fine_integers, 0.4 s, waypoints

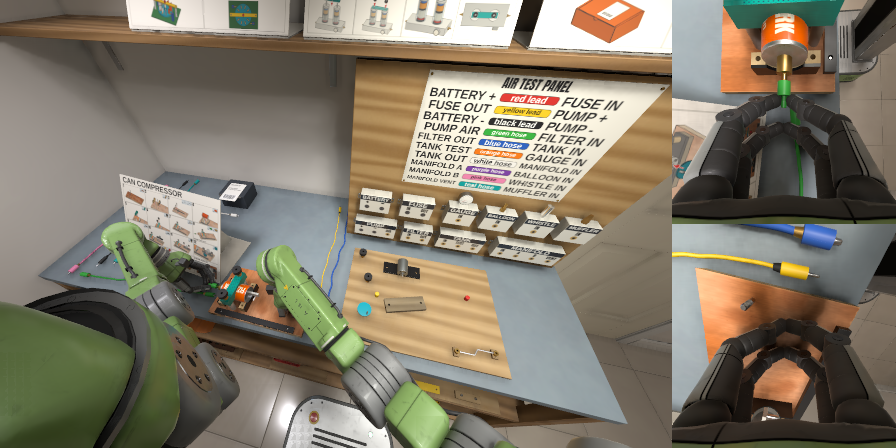R 366 219 32, 1 1 -100, -97 -23 -1, 0, tips 19 -3 145, 18 7 145, -18 4 145, -18 -5 145. L 366 512 53, 6 -51 -86, -100 2 -9, 3, tips 19 9 147, 18 -10 147, -18 -6 146, -18 6 146. Base. Camera 104 17 748, 66 15 -74, 23 -97 0
36554,21862,3232,-24534,19393,-95,0,1903,-259,14482,1842,700,14494,-1842,450,14509,-1842,-520,14515,36633,51214,5338,19030,-19909,6107,343,1854,895,14661,1842,-1048,14706,-1842,-633,14553,-1842,580,14555,0,0,0

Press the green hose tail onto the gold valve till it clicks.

36310,21566,1210,-24698,19443,-5,0,1871,1381,13593,1842,-1815,13195,-1842,-2046,13116,-1842,1963,13200,36724,51360,5118,19003,-19879,6102,0,1864,8,14265,1642,248,14108,-1842,357,14059,-1842,-403,14070,-4,-7,-4
